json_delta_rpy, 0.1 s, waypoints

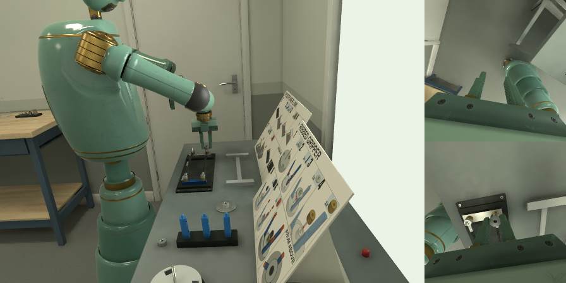R 386 22 63, 0 -1 -100, 97 -26 0, 22. L 300 422 173, 0 0 -100, 0 -100 0, 40. Base. Camera 126 -1168 508, 22 92 -33, 96 -26 -8

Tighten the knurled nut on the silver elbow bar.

{"right": {"rotation": {"roll": 0.1, "pitch": -0.1, "yaw": 0.7}, "grip": 0.00}, "left": {"position": {"x": 0.4, "y": 0.6, "z": 0.0}, "rotation": {"roll": 0.0, "pitch": -0.1, "yaw": 0.0}}}
